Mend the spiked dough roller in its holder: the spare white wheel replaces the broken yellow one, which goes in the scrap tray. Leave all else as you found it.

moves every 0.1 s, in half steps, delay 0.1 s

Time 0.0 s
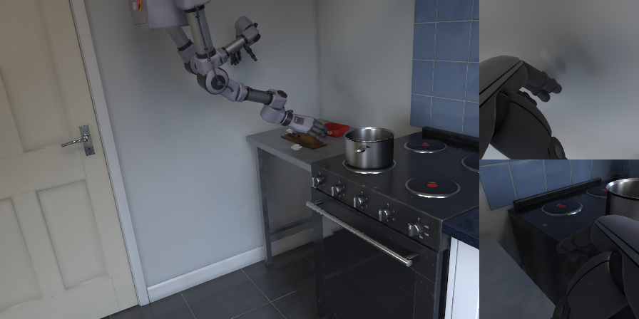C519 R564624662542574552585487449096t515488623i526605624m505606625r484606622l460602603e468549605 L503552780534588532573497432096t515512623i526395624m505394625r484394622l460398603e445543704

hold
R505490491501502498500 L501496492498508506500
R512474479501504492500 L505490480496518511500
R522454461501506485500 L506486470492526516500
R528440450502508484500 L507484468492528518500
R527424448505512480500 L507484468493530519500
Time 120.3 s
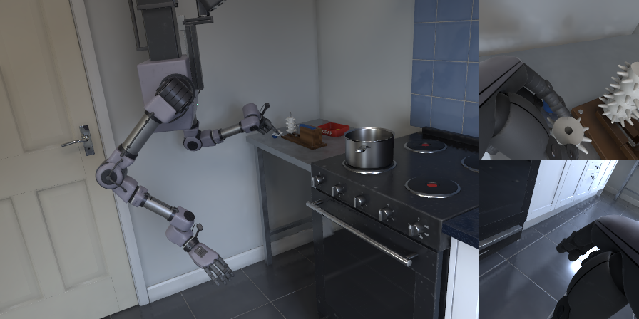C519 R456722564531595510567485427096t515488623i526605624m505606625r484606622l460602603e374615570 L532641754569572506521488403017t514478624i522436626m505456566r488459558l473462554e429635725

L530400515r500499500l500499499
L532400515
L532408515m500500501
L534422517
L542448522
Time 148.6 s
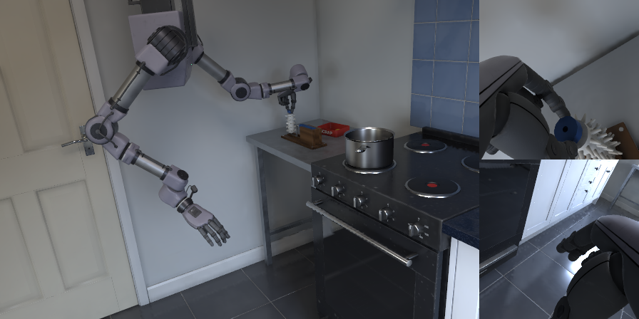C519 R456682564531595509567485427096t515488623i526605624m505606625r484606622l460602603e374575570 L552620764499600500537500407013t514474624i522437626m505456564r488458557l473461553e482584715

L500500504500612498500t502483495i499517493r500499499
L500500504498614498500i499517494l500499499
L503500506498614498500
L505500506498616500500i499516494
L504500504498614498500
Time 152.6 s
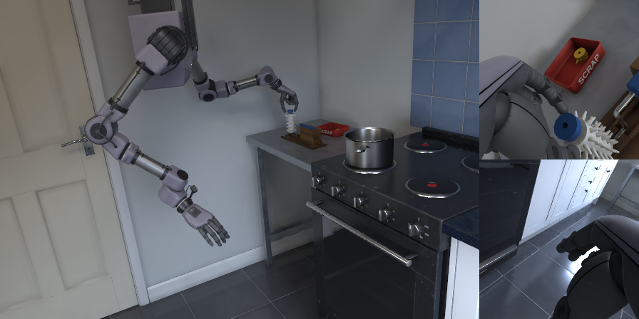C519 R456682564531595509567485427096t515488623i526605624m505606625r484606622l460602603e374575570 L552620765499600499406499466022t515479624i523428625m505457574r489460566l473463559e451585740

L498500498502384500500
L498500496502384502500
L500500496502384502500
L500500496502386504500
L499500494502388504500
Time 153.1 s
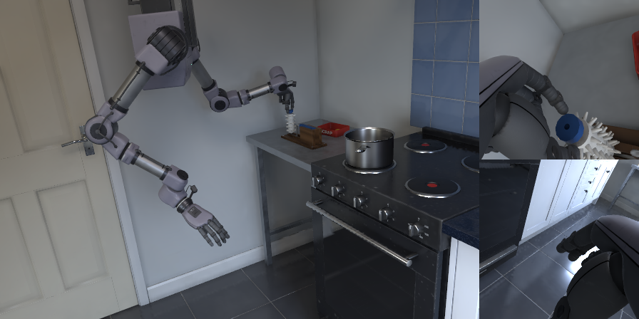C519 R456682564531595509567485427096t515488623i526605624m505606625r484606622l460602603e374575570 L552620764501600498480499402022t515479624i523428625m505457574r489460566l473463559e471589719

L501498494502386504500
L502498496502386504500
L502498496500386504500
L502498496500396502500
L502496496500420502500
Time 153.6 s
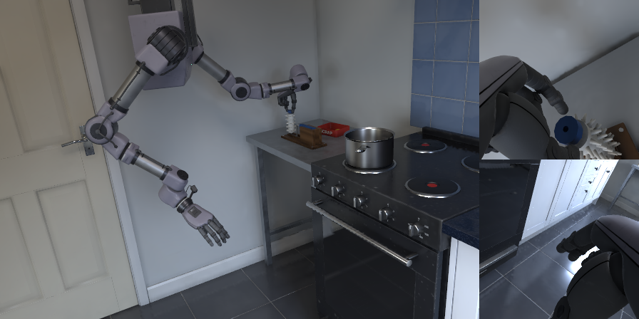C519 R456682564531595510567485427096t515488623i526605624m505606625r484606622l460602603e374575570 L552620764500600499572499431022t515479624i523428625m505457574r489460566l473463559e497570714

L502498498500436502500
L500500498500452502500
L500498500500474500500
L498500500500492500500
hold
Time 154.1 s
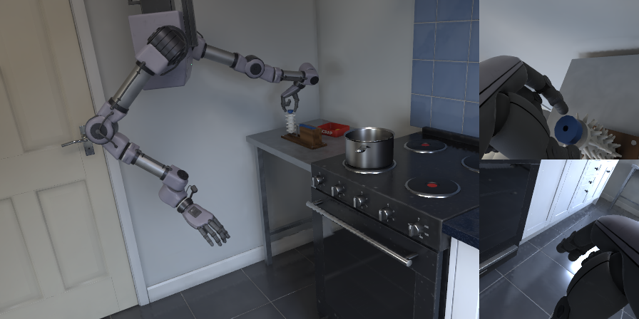C519 R456682564531595510567485427096t515488623i526605624m505606625r484606622l460602603e374575570 L553620763500600500595500468022t515479624i523428625m505457574r489460566l473463559e508554716

hold
Lt500498500i500502500
Lt500496500i500504500
hold
Lt500496500i500504500
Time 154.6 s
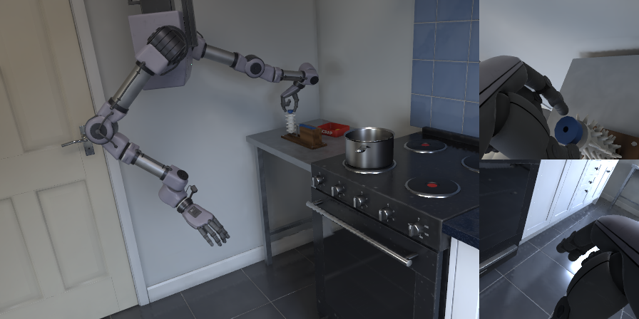C519 R456682564531595510567485427096t515488623i526605624m505606625r484606622l460602603e374575570 L552620763500600500595500468018t515477624i522431625m505457574r489460566l473463559e508554715

Lt500502500i500504500
Li500504500
Lt500499500i500501500
Lt501491499i500505498m500500499r500500499l500500499
Lt501485497i499511496m500500497r500500497l500500497
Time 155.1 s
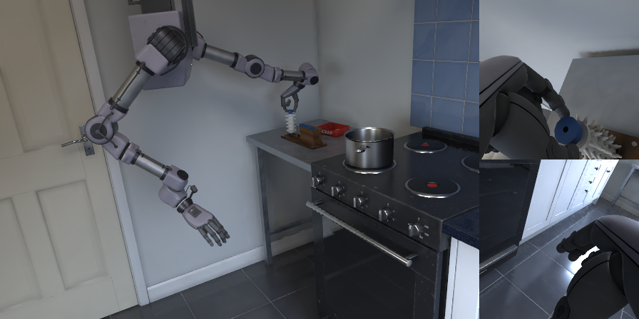C519 R456682564531595510567485427096t515488623i526605624m505606625r484606622l460602603e374575570 L552620763500600500595500468015t515476624i522435625m505457574r489460566l473463559e508554716

L500500500500504500500t502483496i499515495
L500500500500522500500t501484496m500500497r500500497l500500497
L498500500500542500500t502484496i499515495m500500497r500500497l500500498
L496500500500556500500m500500497r500500497l500500498
L498500502500576500500m500500497r500500497l500500498
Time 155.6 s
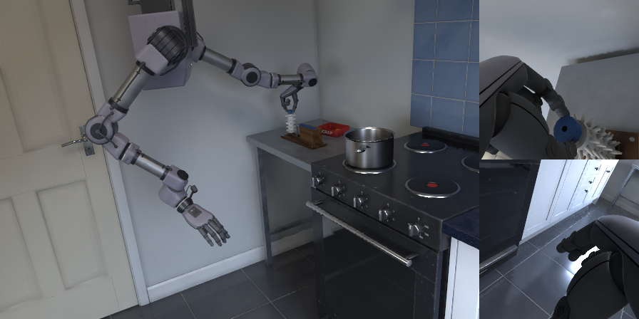C519 R456682564531595509567485427096t515488623i526605624m505606625r484606622l460602603e374575570 L552620763500600500584500445013t514474624i522436625m505457569r489460561l473463555e500567714

L500500504500600500500m500500497r500499497l500499498
L498500502500610500500
L498500504500614500500m500500497r500499498l500499498
L500500504500612498500
L503500506500612498500
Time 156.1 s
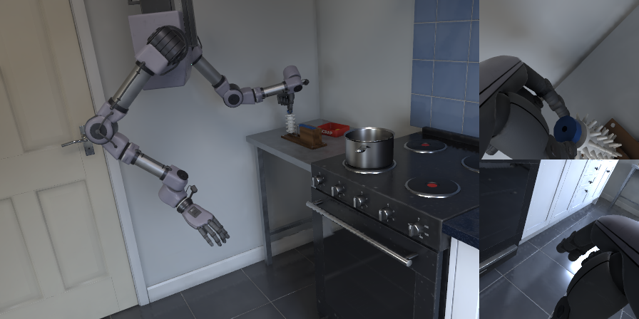C519 R456682564531595510567485427096t515488623i526605624m505606625r484606622l460602603e374575570 L552620764499600500503500400013t514474624i522436625m505457564r488459557l473461552e475587716

L503500506500612498500t504484496m500499498r500499499l500499499
L502500504498612498500
L502500504498614500500
L502500504498616500500
L504500504498614498500
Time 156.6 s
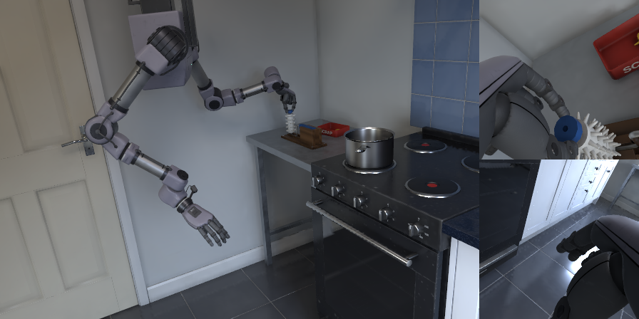C519 R456682564531595510567485427096t515488623i526605624m505606625r484606622l460602603e374575569 L552620765498600501417499445013t515474624i522436625m505456563r488458556l472461551e454588735

L504500504496614498500
L504500502496612498500
L504500502496610500500
L502500502496612500500
L502500502496612500500
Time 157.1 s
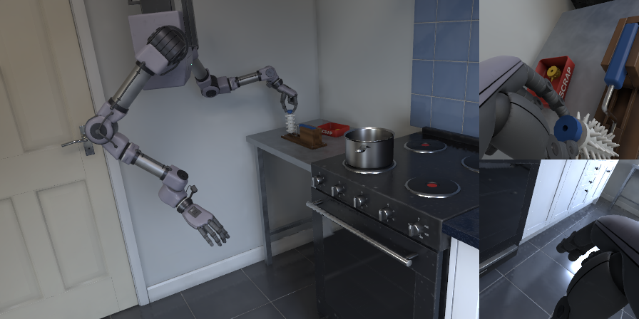C519 R456682564531595510567485427096t515488623i526605624m505606625r484606622l460602603e374575570 L553620764499600501409498542013t515474624i522436625m505456563r488458556l472461551e456574751

L502500502496612500500
L504500500496612500500
L502498496496590500500
L499498494498564502500
L498500498500546502500
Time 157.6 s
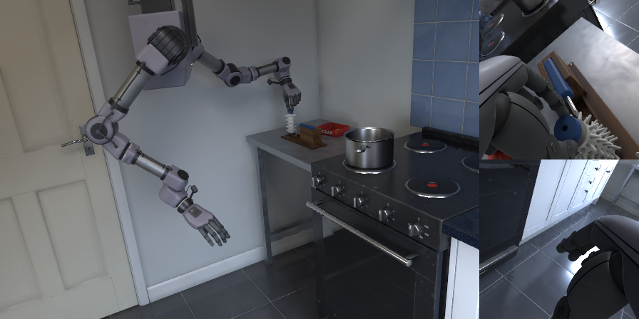C519 R456682564531595510567485427096t515488623i526605624m505606625r484606622l460602603e374575570 L554620764500600500470500596013t515473624i522436625m505456563r488458556l472461551e485563743

L500500498500542502500
L500498498500528502500
L498498496
hold
L498500500500500500500
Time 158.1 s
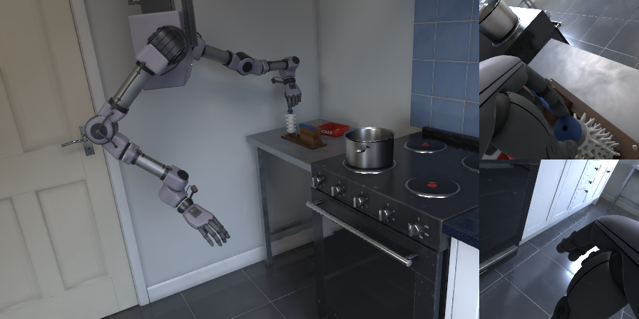C519 R456682564531595510567485427096t515488623i526605624m505606625r484606622l460602603e374575570 L554620763499600500490500600013t515473624i522435625m505456563r488458556l472461551e496552739

hold
Lt502488497i499512496m500499500l500499500
Lt501495499i500505499m500499500
L500500502t500501500i500499500m500501500l500501500
Lm500501500l500501500
L500500500500498500500t500501500
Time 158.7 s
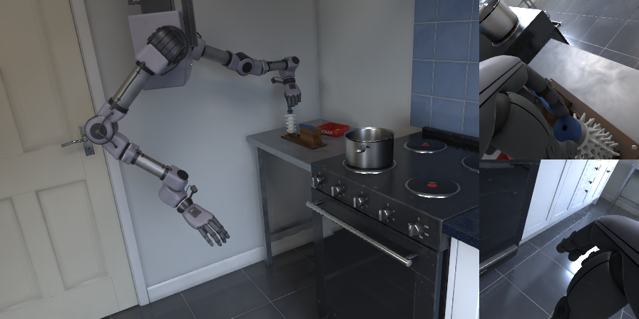C519 R456682564531595510567485427096t515488623i526605624m505606625r484606622l460602603e374575570 L554620764500600500490500600015t514474624i522433625m505456563r488458556l472461551e497551739

Lt500501500i500500499
L498500500500496500500t500503500i500498500
L502500504500482500500i500497500
L500502504500464500500m500500501
L498502502500454500500t501502500i500498500m500501506r500502505l500501504
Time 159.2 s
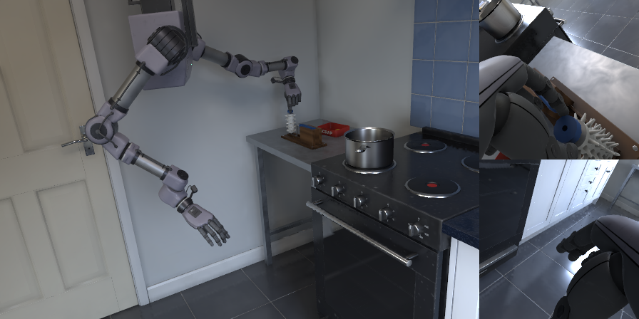C519 R456682564531595510567485427096t515488623i526605624m505606625r484606622l460602603e374575570 L554620764499600500481500598019t514477624i522431625m505456563r488458556l472461551e489559742

L498500500500442500500m500500507r500502506l500501505
L500500502500418500500i500498500m500500506r500502506l500500506
L496502504500398498500m500500506r500500505l500501505
L494502501500388498500
L496500498500386498500r500500502
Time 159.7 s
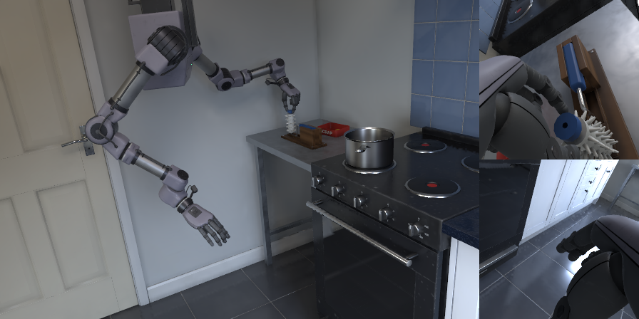C519 R456682564531595510567485427096t515488623i526605624m505606625r484606622l460602603e374575569 L553620765498600501423498563021t515479624i523428625m505457572r489460564l473462558e460573751

L500498498500386496500r500500501
L500498500502386496500m500500501
L498500500502388498500
L498500500502386498500
L498500500502384500500
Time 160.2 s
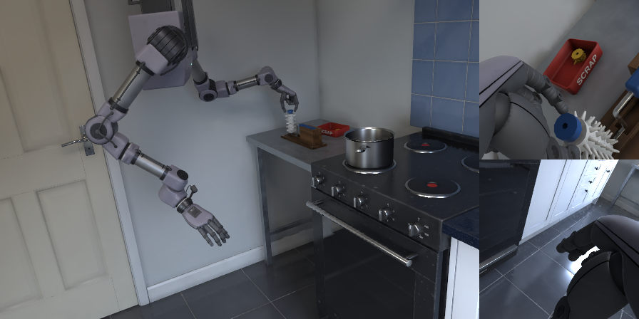C519 R456682564531595509567485427096t515488623i526605624m505606625r484606622l460602603e374575570 L553620765499600499405499468022t515479624i523428625m505457574r489460566l473463559e451585740

L498500498502386500500
L498500498502386502500
L498500498502388504500
L500500496502384504500
L501500494502386504500
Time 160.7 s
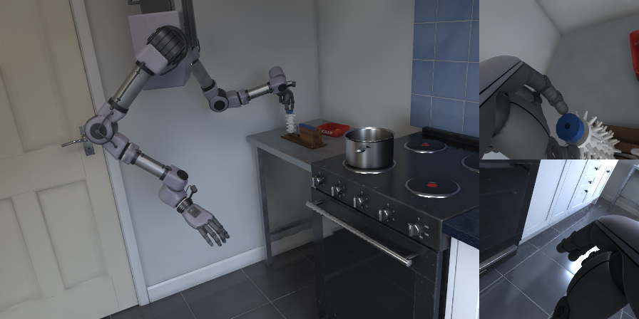C519 R456682564531595509567485427096t515488623i526605624m505606625r484606622l460602603e374575570 L552620765500600498478498402022t515479624i523428625m505457574r489460566l473463559e471589719

L501500494502388504500
L502498496502386504500
L502498496502386504500
L502496496502396502500
L502496496500418502500
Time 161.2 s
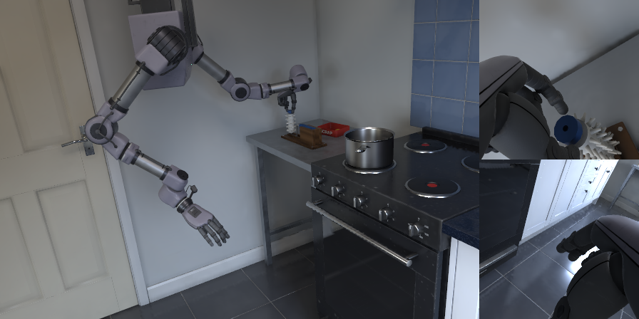C519 R456682564531595510567485427096t515488623i526605624m505606625r484606622l460602603e374575570 L552620763500600500571500430022t515479624i523428625m505457574r489460566l473463559e497571714

L500498498500434502500
L500498500500448502500
L500498500500472500500
L500500500500492500500
hold
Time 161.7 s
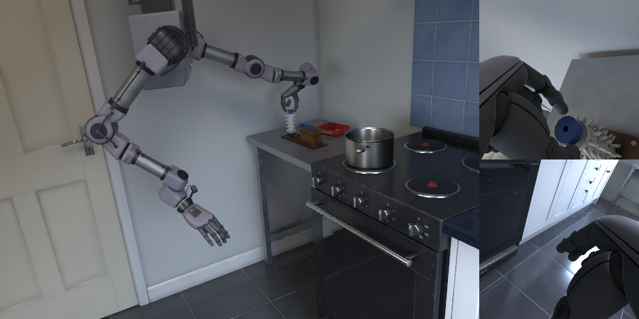C519 R456682565531595510567485427096t515488623i526605624m505606625r484606622l460602603e374575570 L553620763500600500595500468022t515479624i523428625m505457574r489460566l473463559e508554715

hold
hold
L500500500t500498500
L500500498500498500500t500496500i500503500
Lt500496500
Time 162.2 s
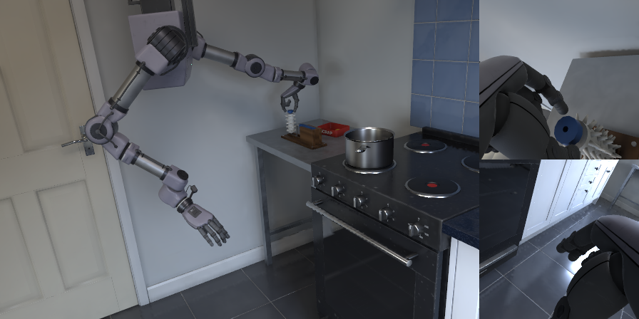C519 R456682564531595510567485427096t515488623i526605624m505606625r484606622l460602603e374575570 L552620763500600500595500468021t515478624i523428625m505457574r489460566l473463559e508553715

L502500500500500500500t500496500
Lt500497500i500503500
Lt500502500
Li500503500
Lt500502500i500503500
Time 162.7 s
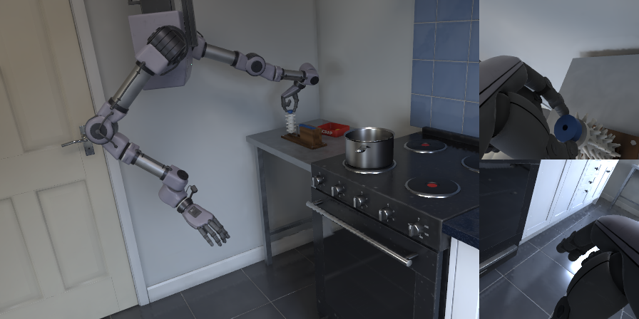C519 R456682564531595510567485427096t515488623i526605624m505606625r484606622l460602603e374575570 L553620763500600500595500468016t515477624i522434625m505457574r489460566l473463559e509552715

hold
Li500501500
Lt501494499i500504499m500500499
L500500500500504500500t501487497i499510497m500500497r500500497l500500498
L500500502500520500500t501486497i499512496
L500500502500538500500t501490498i499509497m500500497r500500497l500500497
L496500500500546500500t501490498i499510497m500500497r500500497
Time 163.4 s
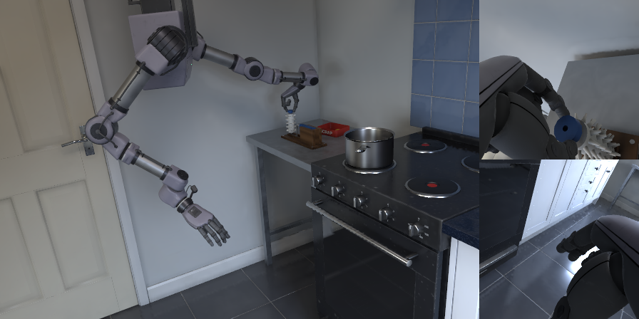C519 R456682564531595509567485427096t515488623i526605624m505606625r484606622l460602603e374575570 L553620763500600500590500456012t515473624i522436625m505457571r489460563l473463557e504561715

L498500500500560500500t501489498i499511497m500500497l500500498
L498500502500584500500t501488497m500500497r500500497l500500498
L498500504500604500500t501487497i499512496m500500497r500499497l500500498
L498500504500612500500t502486496i499514495m500500497l500499498
L500500504500614500500t502484496i499515495m500500497r500499498l500499498
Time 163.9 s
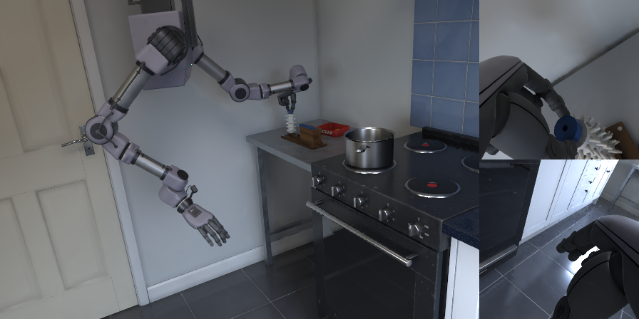C519 R456682564531595509567485427096t515488623i526605624m505606625r484606622l460602603e374575570 L552620764499600500534500406012t515473624i522436625m505457566r488459558l473462554e484583714

L500500504498614498500m500500497r500499498l500499498
L500500504498614498500m500499498
L502500504500612498500r500499499l500499499
L504500504500614498500
L504500504498612498500
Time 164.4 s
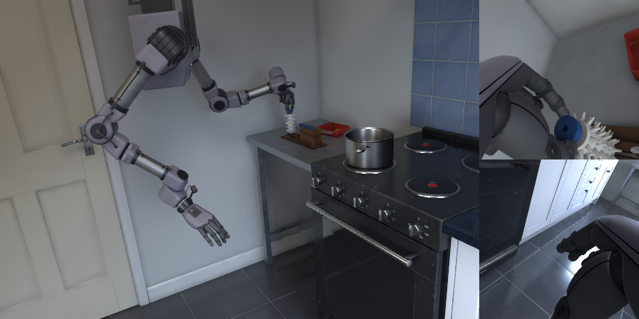C519 R456682564531595510567485427096t515488623i526605624m505606625r484606622l460602603e374575569 L552620764499600501437500422012t515473624i522436625m505456563r488457556l472461551e459590728

L504500504496614500500
L504500502496612500500
L504500502496614498500
L504500502496612498500
L504500502496610498500
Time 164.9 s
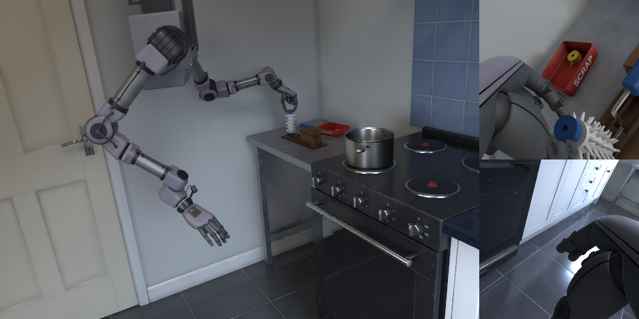C519 R456682564531595510567485427096t515488623i526605624m505606625r484606622l460602603e374575569 L553620764499600501401499513012t515473624i522436625m505456563r488457556l472461551e452578749

L504500502496612500500
L502500502498612500500
L502500500498612500500
L502500498496600500500
L501498494496574502500
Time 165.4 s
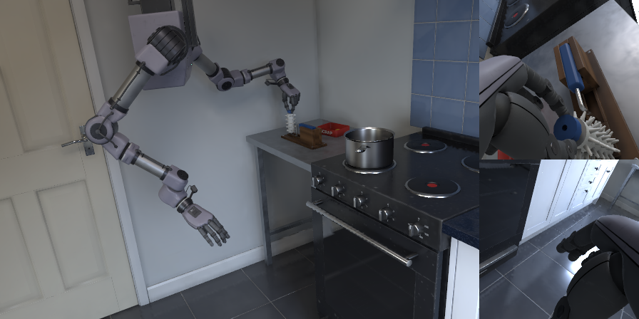C519 R456682564531595510567485427096t515488623i526605624m505606625r484606622l460602603e374575570 L554620765501600501455500590012t515472624i522436625m505456563r488457556l472461551e478566746

L499500494498548502500
L498500498500536502500
L500500500500536502500
L498500498500526502500
L498498496500514500500
